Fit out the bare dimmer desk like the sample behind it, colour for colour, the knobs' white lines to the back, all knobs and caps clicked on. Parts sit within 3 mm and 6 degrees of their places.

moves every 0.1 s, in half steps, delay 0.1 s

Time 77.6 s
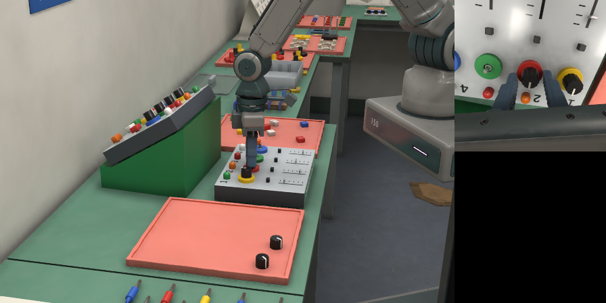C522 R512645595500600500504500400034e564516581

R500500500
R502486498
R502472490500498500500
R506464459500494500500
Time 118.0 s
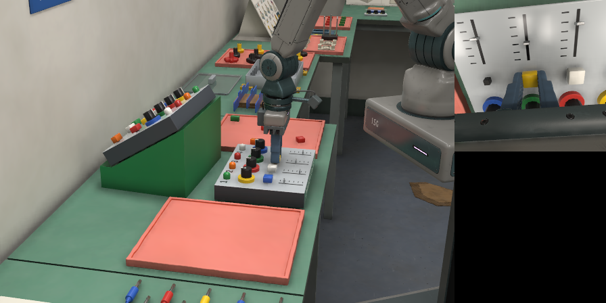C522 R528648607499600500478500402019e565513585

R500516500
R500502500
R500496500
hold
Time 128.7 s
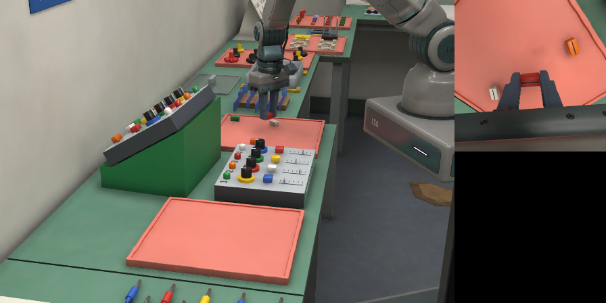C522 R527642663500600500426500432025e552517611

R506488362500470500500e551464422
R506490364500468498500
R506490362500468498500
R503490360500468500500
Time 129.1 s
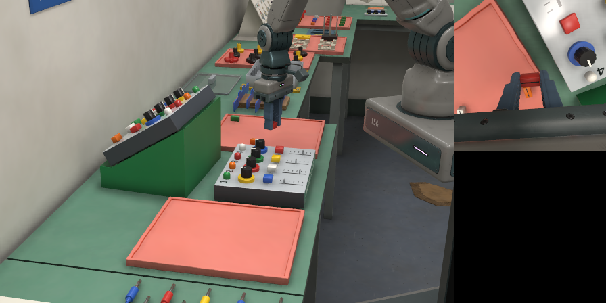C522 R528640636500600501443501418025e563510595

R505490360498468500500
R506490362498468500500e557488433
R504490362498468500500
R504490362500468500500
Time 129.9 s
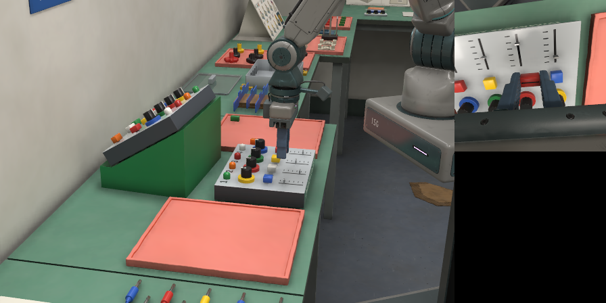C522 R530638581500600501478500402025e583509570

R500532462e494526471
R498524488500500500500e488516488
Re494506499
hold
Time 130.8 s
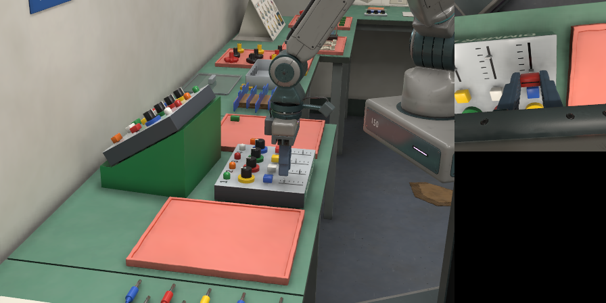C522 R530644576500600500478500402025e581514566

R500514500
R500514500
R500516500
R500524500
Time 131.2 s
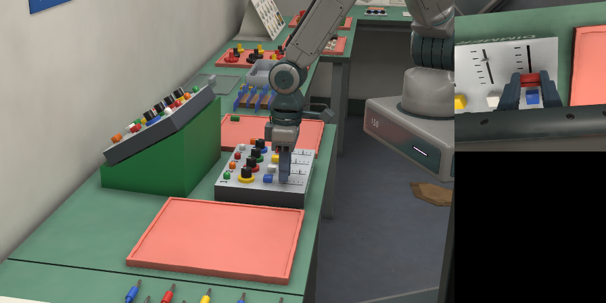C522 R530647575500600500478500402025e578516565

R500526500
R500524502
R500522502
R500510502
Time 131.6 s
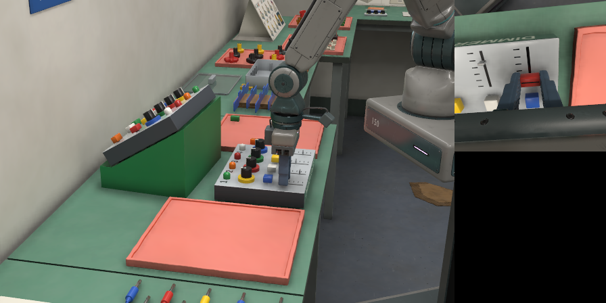C522 R530648575500600500479500402025e577516566

R500498502
R500496502
hold
hold
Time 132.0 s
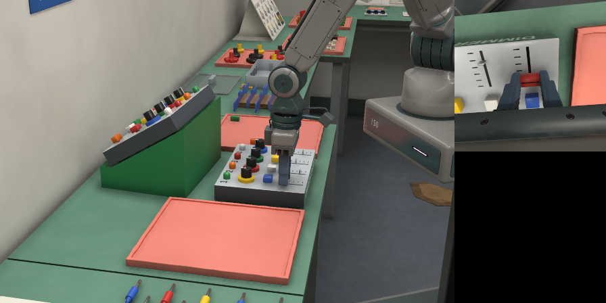C522 R530648575500600500478500402025e578516566

R500494502500500500511
hold
hold
hold
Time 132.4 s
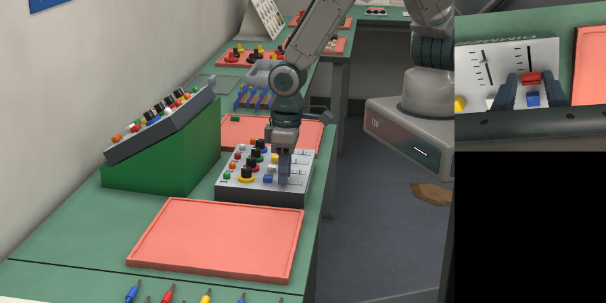C522 R530648576500600500478500402036e578515566

R500492500
R500476500
R500456516
R499442545500502500500
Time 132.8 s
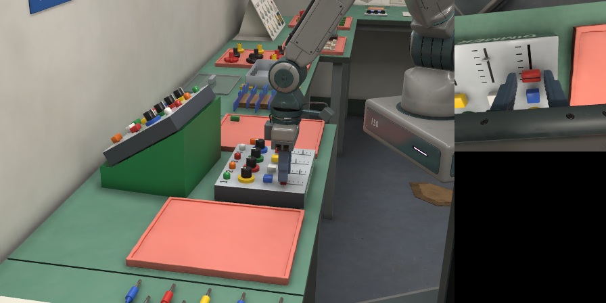C522 R530643576500600500479500402036e581513567

R494448584500510500500e508466541
R490470613500522500500
R491492631500536500503
R490502637500548500500
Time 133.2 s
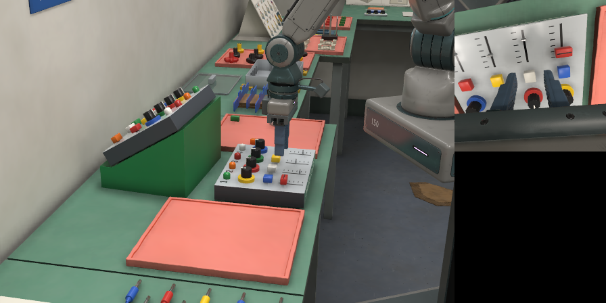C522 R529636593500600500469500405038e581508574

R488504637500556500500
R486504636502562500500e443520539
R482504634502562500500e441526535
R479506632500562500500e435532540
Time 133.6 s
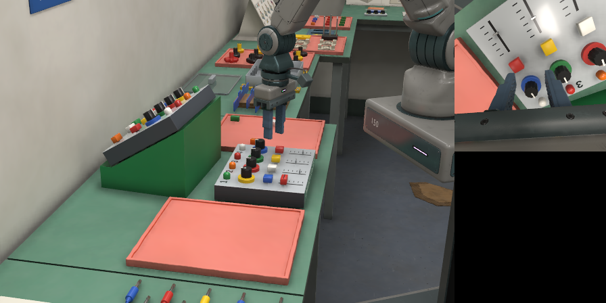C522 R526637624500600500431500428039e567510586

R475506633500562500503
R474506635500562500500
R469504632502562500500
R465504633500562500500
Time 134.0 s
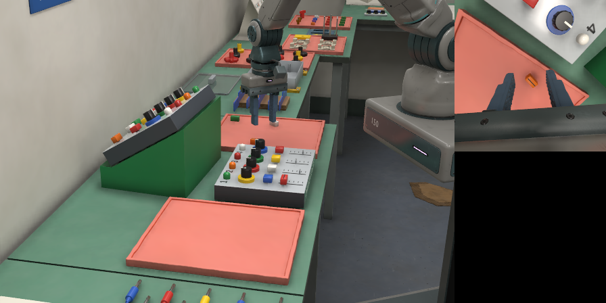C522 R521638652500600500407500464042e554518597

R463506631500562502500e436560560
R461506631500562502500
R459506630502558500500
R457506630502552500500
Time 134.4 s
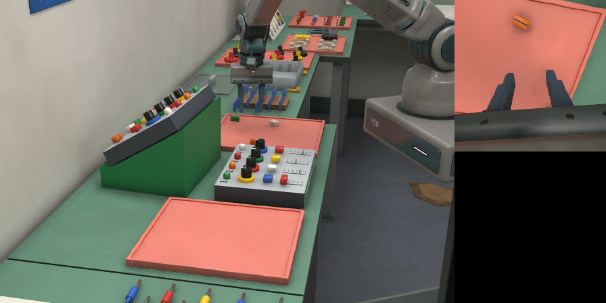C522 R513639678500600500400500506042e541531611

R460514625500540502500
R462524615500526502500e467568588
R471534589500514502500
R481540549
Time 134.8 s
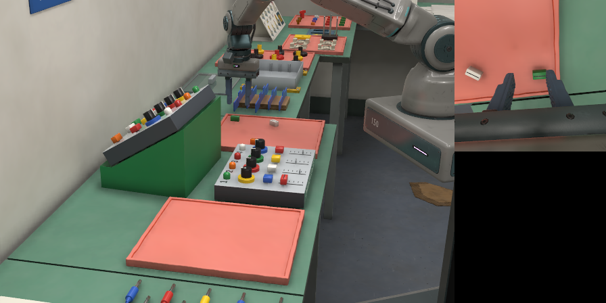C522 R506644701501600500404501527042e534544628

R492532517
hold
hold
hold
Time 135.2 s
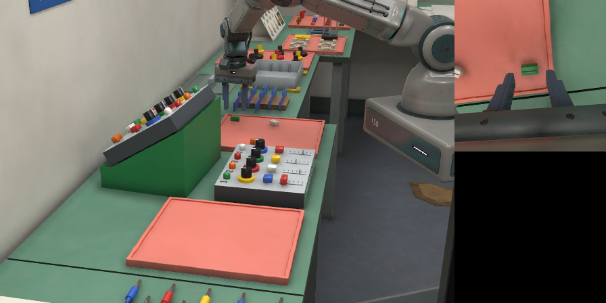C522 R505648703500600500404500528042e534547631

hold
hold
R500514500
R502528500500498500500
R502536500
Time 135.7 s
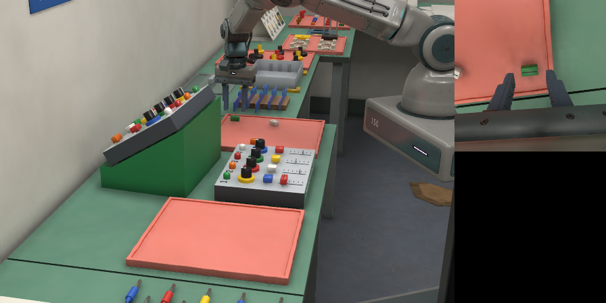C522 R505650703500600500404500527042e533549631

R502530498
R502522498
R500512500500500500460
R500506500500500500460
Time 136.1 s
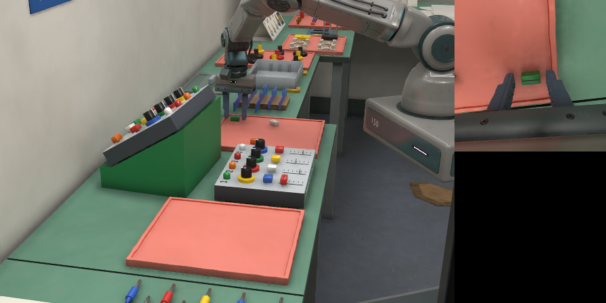C522 R505655703500600500404500527034e532551632

R500502500500500500466
hold
R500498500
R501484496
R504468487
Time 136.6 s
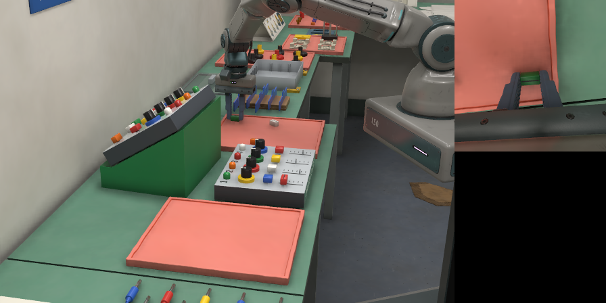C522 R505655703500600500404500527025e533550632

R514454456500496500500e511458452
R525452422500488500500e517444427
R532460390500474498500
R538472377500460498500
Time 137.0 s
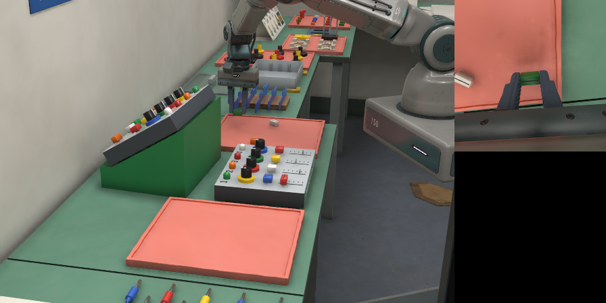C522 R509646692499600500402499522025e536539619

R539482371500446498500
R541486370500438498500
R541486370500434498500e556436427
R540486373500434500500e561440432
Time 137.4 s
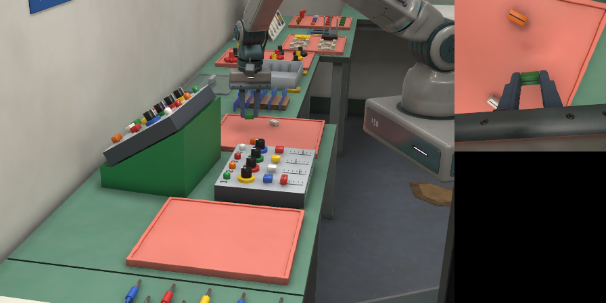C522 R516643666500600500401500484025e547525604

R539488371500432500500e566442438
R541488370500432498500
R539486371500434498500
R540486373500434498500
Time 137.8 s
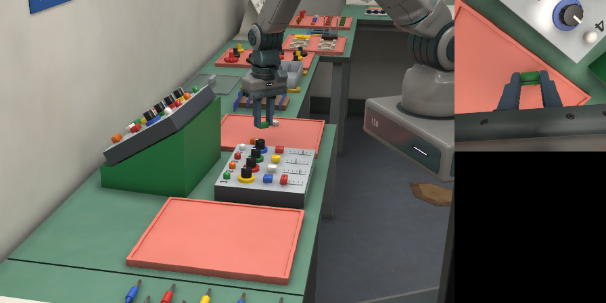C522 R524640640500600500420500440025e561513592

R540486373498434500500
R540486373498434500500e573464459
R539486371500440498500e572472455
R539492371500446498500e568480455
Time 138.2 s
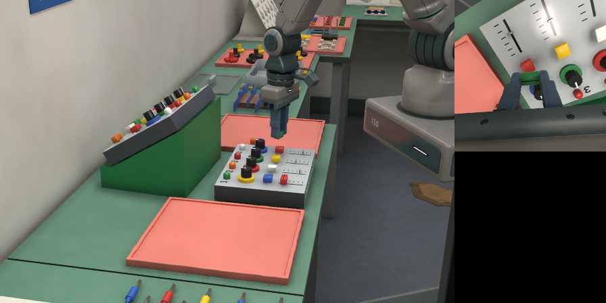C522 R532637615499600500455500411025e576506584

R537502379500460500500
R531514396500476500500
R522526430500490500500
R511532466
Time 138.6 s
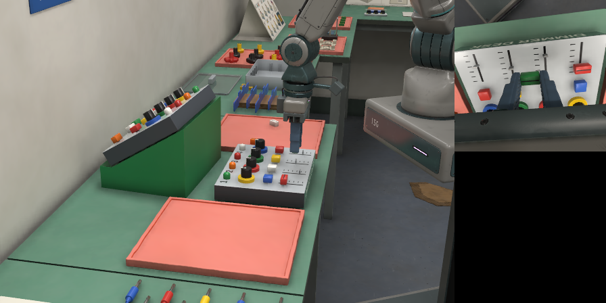C522 R539638591500600501478501402025e584505575

R503522491
hold
R500500500
hold
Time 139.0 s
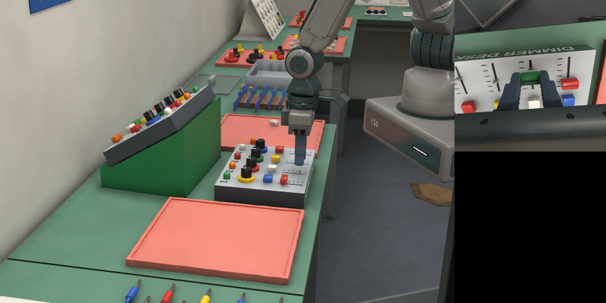C522 R540642589500600500478500402025e582507575

hold
R500510500
R500518498
R500520498
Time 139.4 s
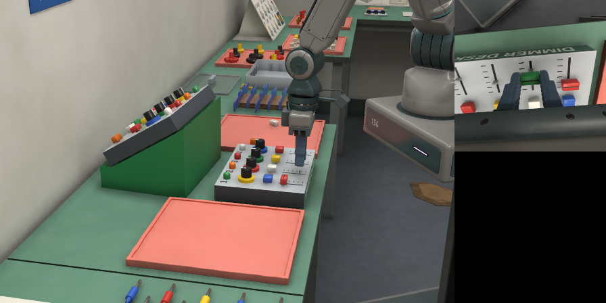C522 R540643589500600500478500402025e581507575

R500514500
R500514500
R500516500
R500524500
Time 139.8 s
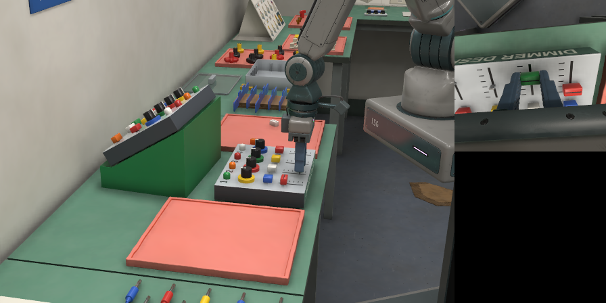C522 R540647588500600500478500402025e577510575

R500526500
R502522500
R500520502
R500508502
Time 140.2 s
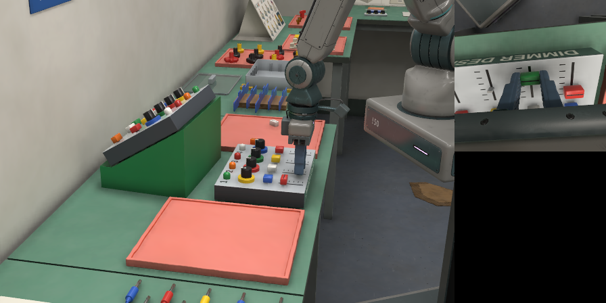C522 R540648588499600500478500402025e576510575

R500498500
R500494500
hold
hold
R500494502500500498511
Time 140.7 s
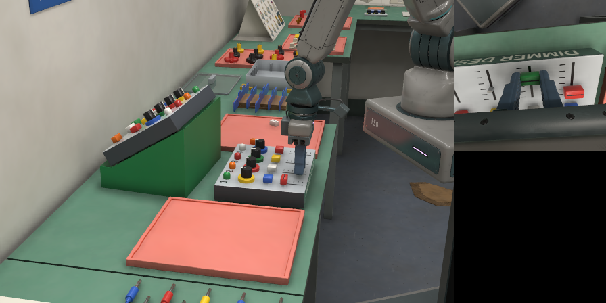C522 R540648588500600500478500402025e577510575

hold
R502496500
hold
R500498500
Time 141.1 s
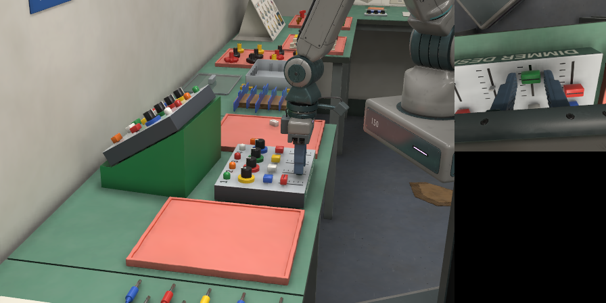C522 R540647588500600500478500402036e577509575

R501486504e514494496
R500472512e523484503
R498464541500496500500e516476524
R493466576500494500500e499474549
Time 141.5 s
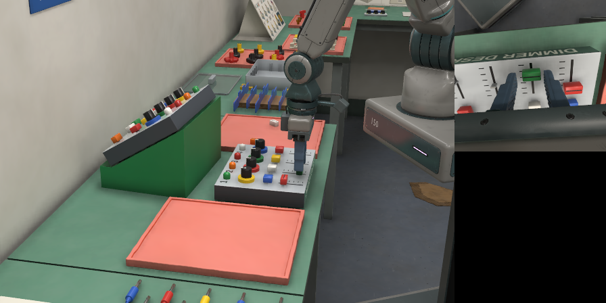C522 R540643590500600500478500402036e580507577

R492480608500484500500e476480568
R492494623500474500503e457488579
R493504628500466500500e448496589
R491508631500462500503e449500593
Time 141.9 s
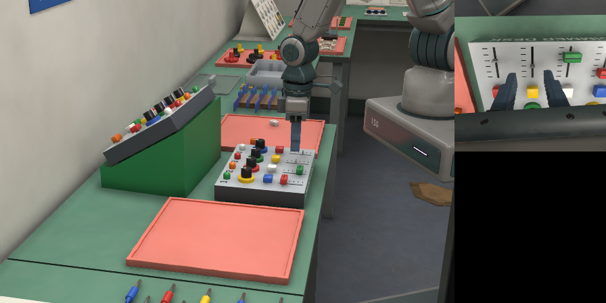C522 R538640612500600500491500400039e573504592

R491510631500460500500
R491510631500460500500
R491510631500460500500
R489508629502458500500
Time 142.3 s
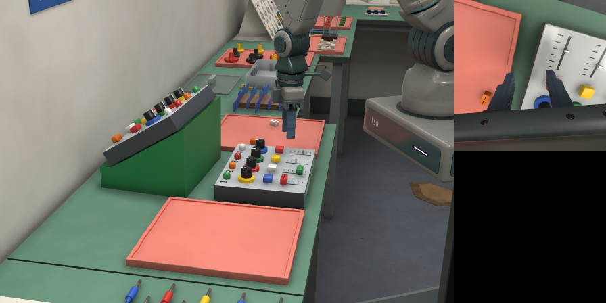C522 R537642638500600499519499402042e565505612

R491508629502458500500
R491510629500460500500e476522586
R491510629500462500500
R491510629500464500500
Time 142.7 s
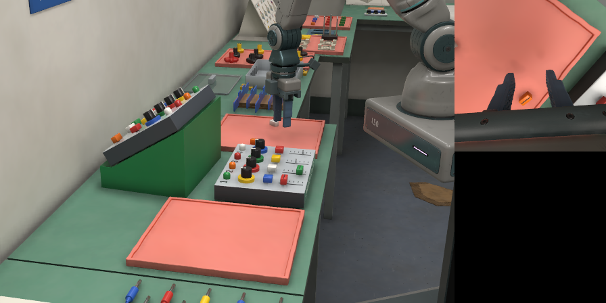C522 R535644664500600500546500411042e560509630

R490512623500470500500
R492516612500480500500
R494518580
R497518547
